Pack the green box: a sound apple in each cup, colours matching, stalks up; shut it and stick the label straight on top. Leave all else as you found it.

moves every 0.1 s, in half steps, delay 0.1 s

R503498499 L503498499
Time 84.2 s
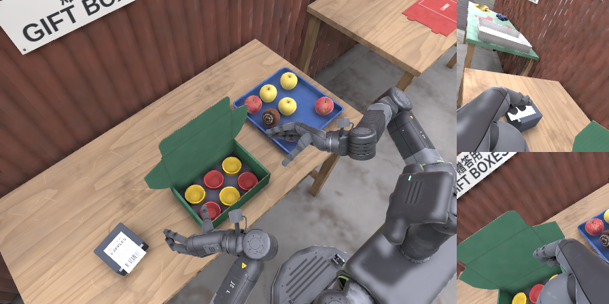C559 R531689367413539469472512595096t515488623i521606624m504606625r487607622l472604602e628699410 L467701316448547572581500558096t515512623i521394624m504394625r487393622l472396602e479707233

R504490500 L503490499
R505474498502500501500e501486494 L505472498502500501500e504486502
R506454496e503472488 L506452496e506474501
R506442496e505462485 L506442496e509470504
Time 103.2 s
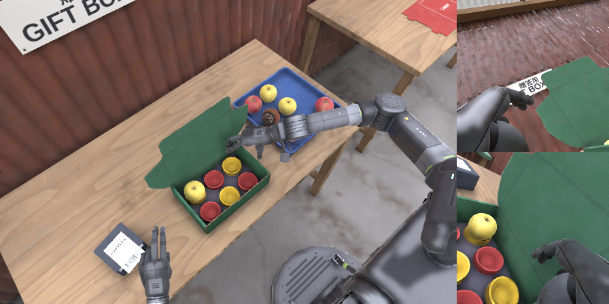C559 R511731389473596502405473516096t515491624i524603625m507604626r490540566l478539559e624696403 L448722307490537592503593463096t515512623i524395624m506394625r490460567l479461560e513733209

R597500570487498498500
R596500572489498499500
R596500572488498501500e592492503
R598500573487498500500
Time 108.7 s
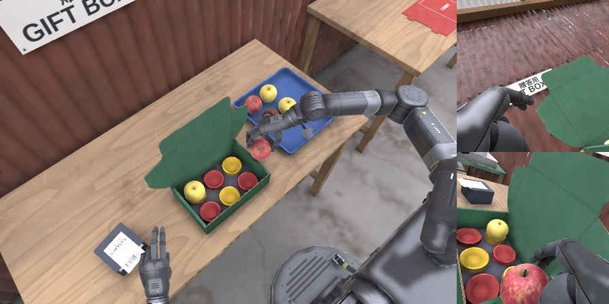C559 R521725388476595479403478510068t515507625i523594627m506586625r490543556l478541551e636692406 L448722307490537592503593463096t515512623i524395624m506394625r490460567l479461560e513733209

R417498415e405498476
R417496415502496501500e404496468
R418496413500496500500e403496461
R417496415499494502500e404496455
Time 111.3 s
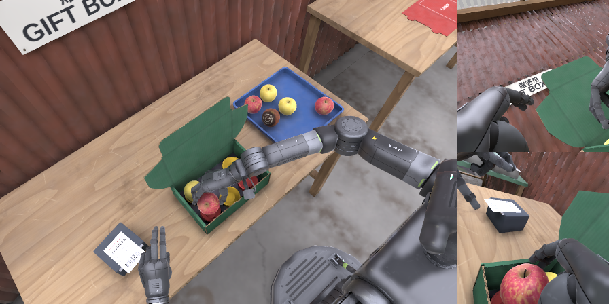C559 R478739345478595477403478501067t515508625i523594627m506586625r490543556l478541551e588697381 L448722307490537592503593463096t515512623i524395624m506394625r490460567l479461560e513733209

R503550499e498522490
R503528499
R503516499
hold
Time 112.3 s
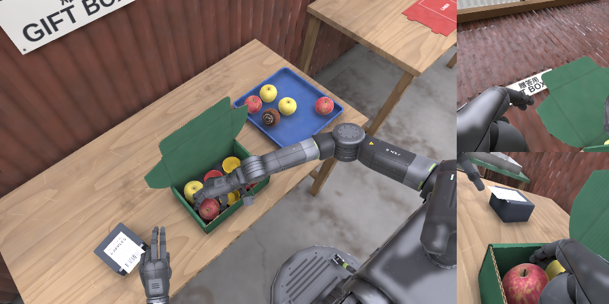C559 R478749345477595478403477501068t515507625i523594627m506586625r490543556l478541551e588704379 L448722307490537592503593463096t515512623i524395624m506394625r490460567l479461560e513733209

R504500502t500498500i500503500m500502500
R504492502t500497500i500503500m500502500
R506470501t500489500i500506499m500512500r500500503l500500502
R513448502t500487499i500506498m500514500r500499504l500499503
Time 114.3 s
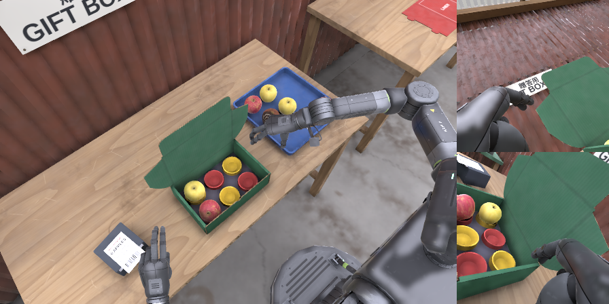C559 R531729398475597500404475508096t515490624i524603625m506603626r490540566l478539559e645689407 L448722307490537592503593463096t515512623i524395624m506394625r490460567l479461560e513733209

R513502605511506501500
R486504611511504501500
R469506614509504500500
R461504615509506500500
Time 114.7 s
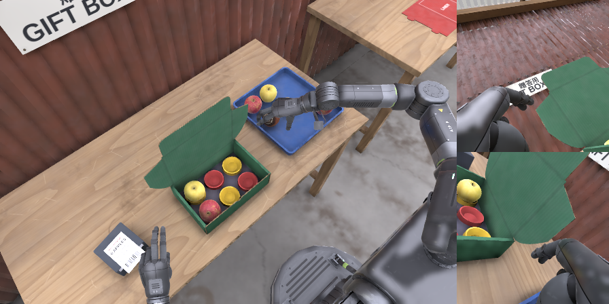C559 R536729418474596508404474510096t515490624i524603625m506603626r490540566l478539559e649689407 L448722306490537592503593463096t515512623i524395624m506394625r490460567l479461560e513733209

R461504615511506501500
R464506614511506501500e426508492
R466508610511506501500e418508486
R467508604510506503500e410510480
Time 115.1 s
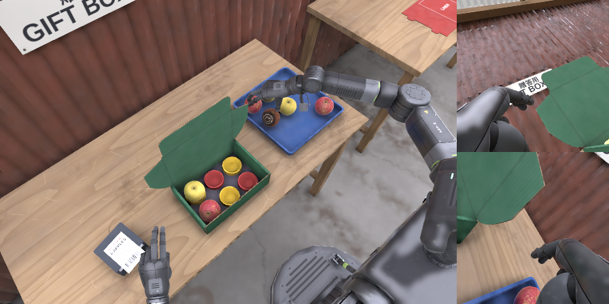C559 R528731442475596514404473512096t515490624i524603625m506603626r490540566l478539559e636691406 L448722307490538592503593463096t515512623i524395624m506394625r490460567l479461560e513733209

R475508579508504502500
R483508552506504501500
R493502523
hold
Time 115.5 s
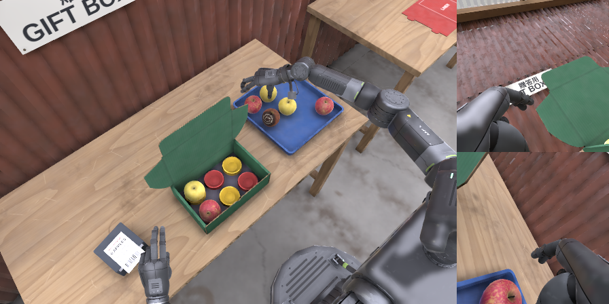C559 R522733458475595519405472513096t515490624i524603625m506603626r490540566l478539559e620693402 L448722307490538592503593463096t515512623i524395624m506394625r490460567l479461560e513733209

R502498501
hold
hold
hold
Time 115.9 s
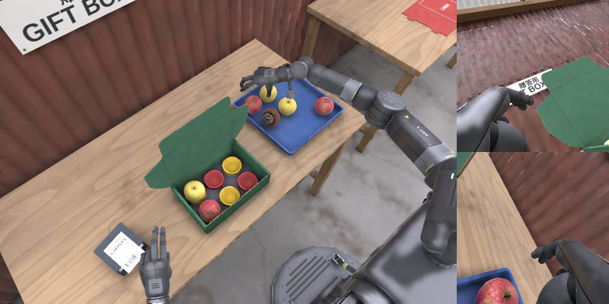C559 R522733459475595520405472513096t515490624i524603625m506603626r490540566l478539559e619693402 L448722307490537592503593463096t515512623i524395624m506394625r490460567l479461560e513733209

R503518499t500506501i500495500m500496500
R503542499
R503562499t500506500i500495500m500496500
R503566499t500504500i500496500m500496500
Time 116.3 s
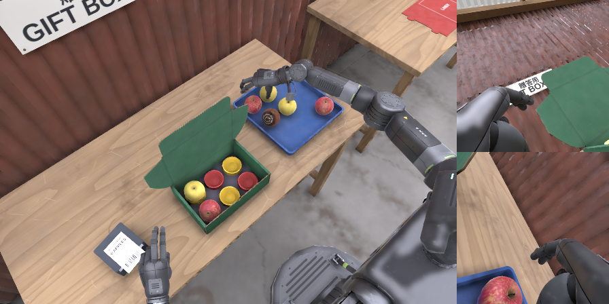C559 R522737459475595520405472514089t515495625i524598626m506600626r490540566l478539559e618695401 L448722307490537592503593463096t515512623i524395624m506394625r490460567l479461560e513733209

R503562499t500503500i500495500m500496500
R501550498t500504500i500495500m500496500
R503530499t500504500i500496500m500495500
R503514499t500504500i500495500m500495500
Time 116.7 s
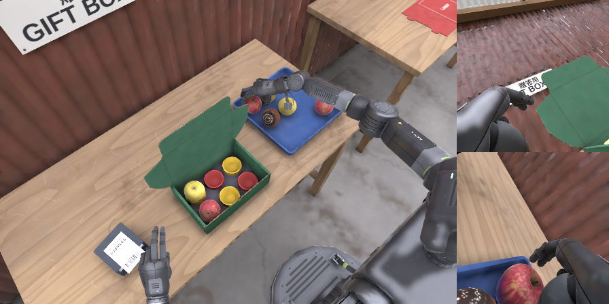C559 R522749459475595520405472514080t515499625i524593625m506596626r490540566l478539559e616702399 L448722307490537592503593463096t515512623i524395624m506394625r490460567l479461560e513733209

R503504499t500504500i500495500m500495500
Rt500504500i500495500m500495500
Ri500501500m500495500
Rt499500500m500495500
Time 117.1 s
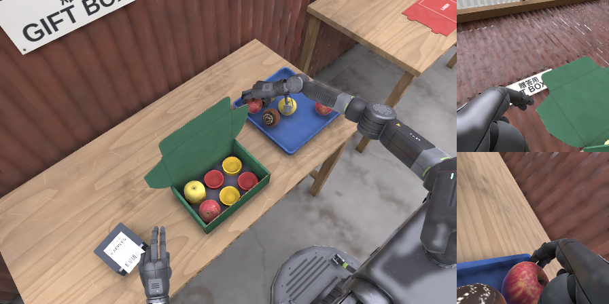C559 R521751459475595520405472514070t515504625i524588625m506590626r490540566l478539559e615703398 L448722307490537592503593463096t515512623i524395624m506394625r490460567l479461560e513733209

Rt500499500m500499500
Rt500503500i500496500m500498500
Rt501509500i499493500m500497499r500501498l500500498
Rt500512500i499492500m500494499r500500497l501500497
hold
Rt500512500i500493500m500493499r500500497l501501498
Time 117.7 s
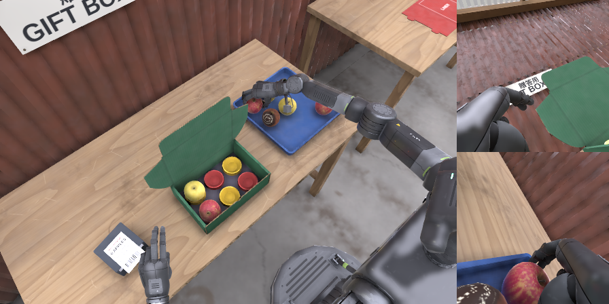C559 R522751459475595520405472514067t515505625i524587625m506587625r490540564l478539558e615703398 L448722307490537592503593463096t515512623i524395624m506394625r490460567l479461560e513733209

Rr500500497l501500498
Rl500500498
Rr500500497l500500498
R503486499
R504464497i499494500r500501497l500501498
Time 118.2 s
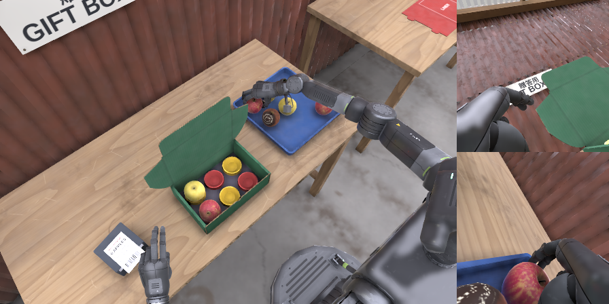C559 R522751459475595520405472514066t515506625i524586625m506587625r490540560l479540554e615703398 L448722307490537592503593463096t515512623i524395624m506394625r490460567l479461560e513733209

R506436487500498500500
R513414469e557454530
R519406452500496500500m500494500r499501498l500501498e572444531
R527410435500496500500
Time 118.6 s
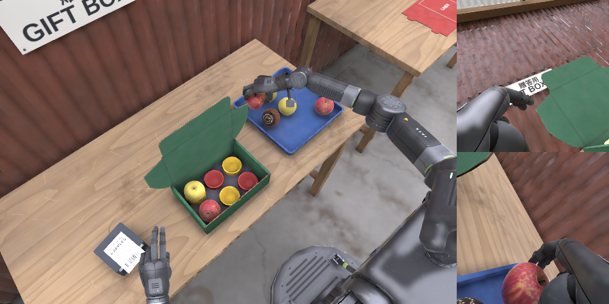C559 R523739456475595520405472513066t515505625i524586625m506586625r490541558l479541552e621698402 L448722307490537592503593463096t515512623i524395624m506394625r490460567l479461560e513733209

R531424419499496502500
R534446408499496502500r500502499
R537468398498494499500
R538482392498494499500
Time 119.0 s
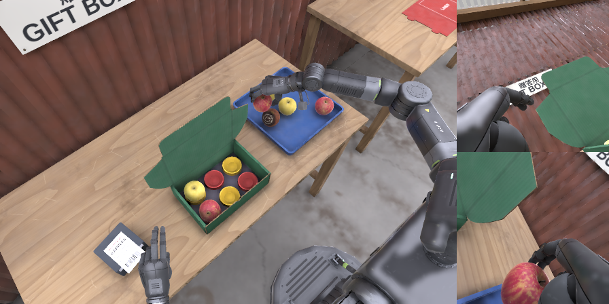C559 R529726440474594520405471510066t515505625i524586625m506586626r490542556l478542551e637689406 L448722307490537592503593463096t515512623i524395624m506394625r490460567l479461560e513733209

R540494386498494499500e559486502
R539496383499494502500
R528498389
R507498399500496500500
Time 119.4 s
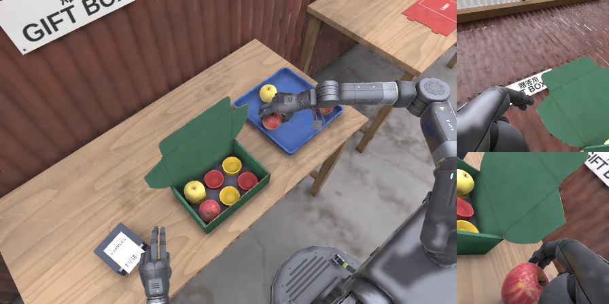C559 R536725417473594519404471506066t515505625i524586625m506586626r490543556l478542551e649686407 L448722307490537592503593463096t515512623i524395624m506394625r490460567l479461560e513733209

R473498413498494499500
R436496426498494499500
R410496438498494499500e404498495
R399498442500494500500e390496488
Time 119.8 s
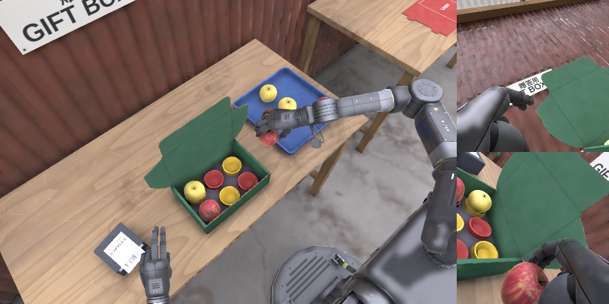C559 R528725400473595518404472504066t515505625i524586625m506586626r490543556l478542551e644687407 L448722307490537592503593463096t515512623i524395624m506394625r490460567l479461560e513733209

R399496443e387498480
R399496443500496500500e391502473
R400496444499496502500e394500466
R399498443501494503500e396500458
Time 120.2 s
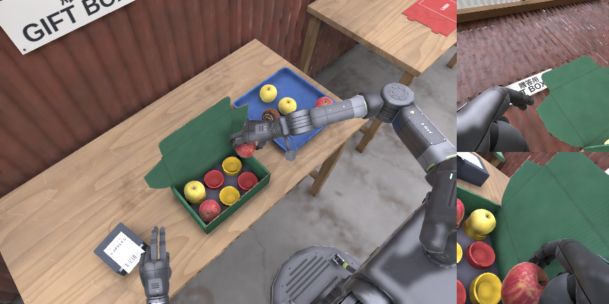C559 R507725389473595517404473501066t515505625i524586625m506586626r490543556l478542551e622687404 L448722307490537592503593463096t515512623i524395624m506394625r490460567l479461560e512733209

R402502445e399504451
R406508447502496501500e405508444
R424514456500496500500e423510449
R446512469e442508460
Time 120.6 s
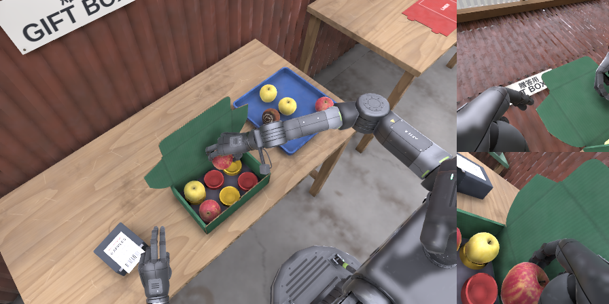C559 R487727378472595516404473497066t515505625i524586625m506586626r490543556l478542551e602687394 L448722307490538592503593463096t515512623i524395624m506394625r490460567l479461560e513733209

R471506486e469504476
R491500496
hold
hold
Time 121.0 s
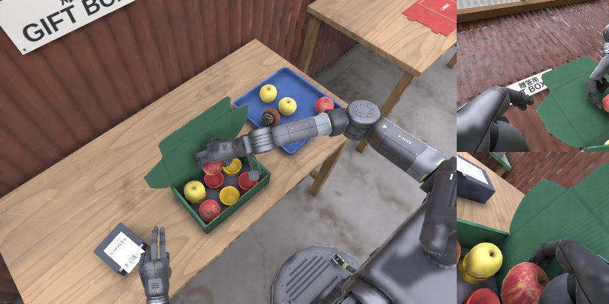C559 R481728375472595516404472497066t515505625i524586625m506586626r490543556l478542551e595688389 L448722307490537592503593463096t515512623i524395624m506394625r490460567l479461560e513733209

hold
R501522498
R501548498
R503574499
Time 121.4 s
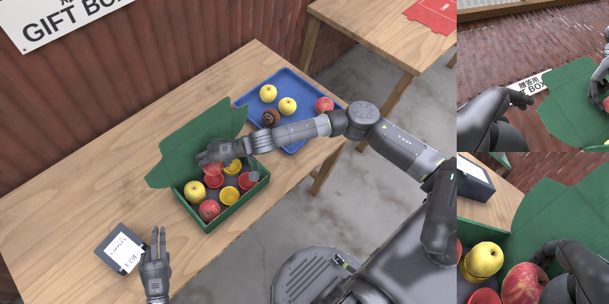C559 R481731375472595516404472497066t515505625i524586625m506586626r490543556l478542551e595689389 L448722307490537592503593463096t515512623i524395624m506394625r490460567l479461560e513733209

R502580501
R502572501
R503554499e495528491
R503530499e496514494
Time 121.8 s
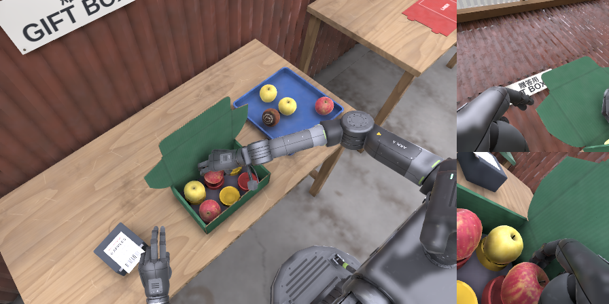C559 R481747375472595516404472497066t515505625i524586625m506586626r490543556l478542551e595699387 L448722307490537592503593463096t515512623i524395624m506394625r490460567l479461560e513733209

R503514499e497508496
R503502499e499504497
Re498500499
hold
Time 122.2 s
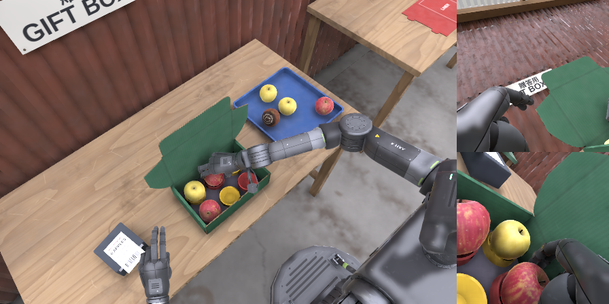C559 R481750375472595516404472497066t515505625i524586625m506586626r490543556l478542551e594701386 L448722307490537592503593463096t515512623i524395624m506394625r490460567l479461560e513733209

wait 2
R502498501t500506500i500497500m500497500
R502500501t500499500i500499500m500499500
R503500499i500501500m500501500
Rt500499500i500502500m500502500
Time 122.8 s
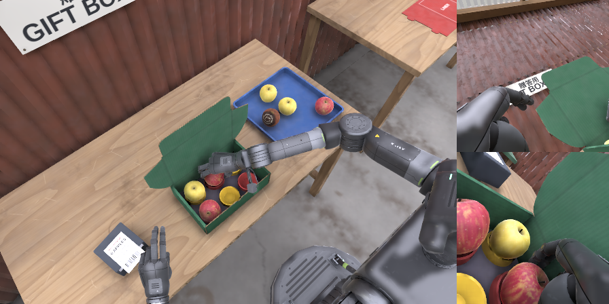C559 R481751375472595516404472497068t515504624i524586625m506587626r490543556l478542551e594701386 L448722307490537592503593463096t515512623i524395624m506394625r490460567l479461560e513733209

Rt500499500i500503500m500503500
Rt500498500i500503500m500503500
Rt500494500i500507500m500507500r500498504l500499503
R503492499t500494500
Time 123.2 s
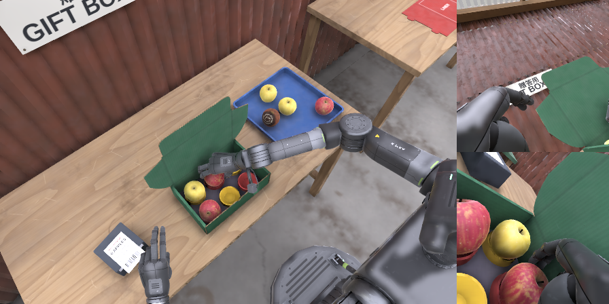C559 R481750375472595516404472497073t515502624i524589625m506590626r490543556l478542551e594701386 L448722307490537592503593463096t515512623i524395624m506394625r490460567l479461560e513733209

R504476497t500497500r500498507l501498506
R504456495499500502500r500499505l500499503
R503434486495498502500t500502500r500500504
R501422476491496500500t500501500r500500502l500500502
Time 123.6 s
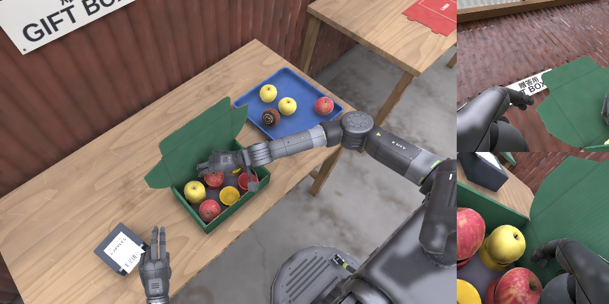C559 R481745375472595515404472497082t515497624i524595625m506595626r490540563l478540556e594699387 L448722307490537592503593463096t515512623i524395624m506394625r490460567l479461560e513733209

R499424457485496499500r500500502
R496440440482494500500r500500502e487470491
R496464422480494499500l500500502
R497482411479494498500r500500501
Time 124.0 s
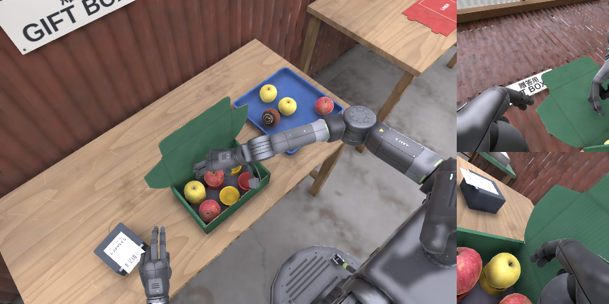C559 R480732365471596504404471496081t515498625i524595625m506595626r490541565l478540558e593693387 L448722307490537592503593463096t515512623i524395624m506394625r490460567l479461560e513733209

R498500408479494498500l501500501
R499506417482494500500
R499508439487496500500
R499506462491498500500
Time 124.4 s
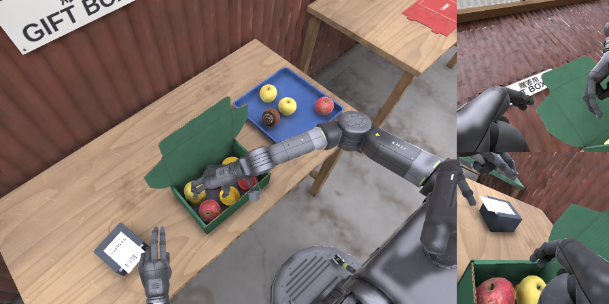C559 R479732347472596491404472496081t515498625i524595625m506595626r490541566l479540559e590694383 L448722307490537592503593463096t515512623i524395624m506394625r490460567l479461560e513733209

R501502480
hold
hold
hold
R502520501t500502500i500499500m500499500
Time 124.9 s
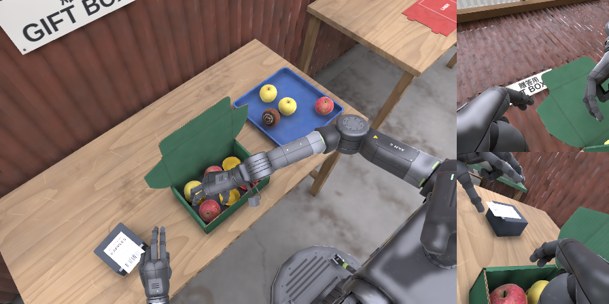C559 R479733343472595488404472497081t515498625i524595625m506595626r490541566l479540559e588696382 L448722307490537592503593463096t515512623i524395624m506394625r490460567l479461560e513733209

R502544501t500506501i500497501m500497500r500500499l500500499
R502560501t500501500i500499500m500499500r500499500l500499501e499530493
R502560501t500505500i500497500m500498499r500500499l500499500e498528490
R503554499t500499500i500501500r500500501l500500501e498528490
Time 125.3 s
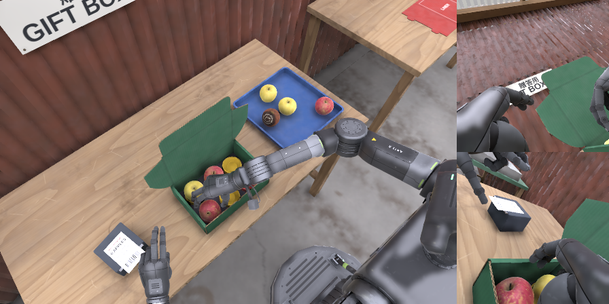C559 R479740343472595488404472497076t515502625i524593626m506593626r490540565l479539559e589700381 L448722307490537592503593463096t515512623i524395624m506394625r490460567l479461560e513733209

R503542499t500498500i500501500m500501500e498524490
R503528499
R502514501
hold
